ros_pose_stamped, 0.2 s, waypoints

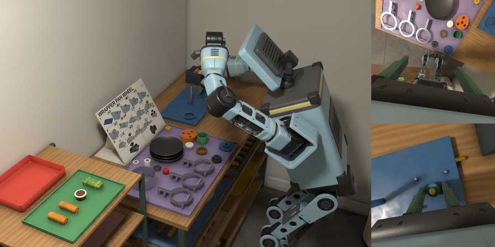R 649 -574 855, 46 -7 -88, -16 -99 -1, 41. L 425 76 1266, 0 0 -100, 0 -100 0, 110. Base. Camera 25 1818 2193, 24 -81 -54, -96 -29 0
right_pose: {position: {x: 0.6488, y: -0.5739, z: 0.8546}, orientation: {x: 0.967, y: -0.080, z: 0.241, w: 0.017}}
right_gripper: {position: 0.0407}
left_pose: {position: {x: 0.4252, y: 0.0762, z: 1.2662}, orientation: {x: 1.000, y: 0.000, z: 0.002, w: 0.001}}
left_gripper: {position: 0.1100}
base: {forward: 0.0000, left: 0.0000, turn_left: 0.000}

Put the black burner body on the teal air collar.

right_pose: {position: {x: 0.6488, y: -0.5739, z: 0.8686}, orientation: {x: 0.967, y: -0.080, z: 0.240, w: 0.016}}
left_pose: {position: {x: 0.4249, y: 0.0764, z: 1.2660}, orientation: {x: 1.000, y: 0.000, z: 0.002, w: 0.001}}
